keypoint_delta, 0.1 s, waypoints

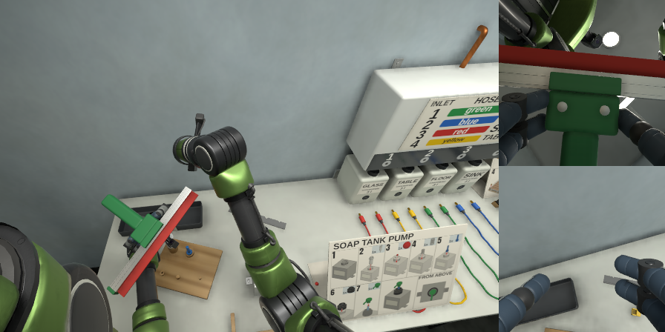R -126 459 473, -1 73 68, 100 6 -5, 56, tips 0 -37 145, 12 36 147, -12 36 147. L -232 495 264, 25 -83 -50, 54 -31 78, 53, tips 0 36 145, 12 -34 146, -12 -34 146. Base. Camera 1689, 0 73 68, 100 0 0

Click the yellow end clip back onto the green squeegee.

R511523513509480523516447540t500499500i500500500m500500500 L506496498463492499471481527t500465489i500528491m500528492 B500500500
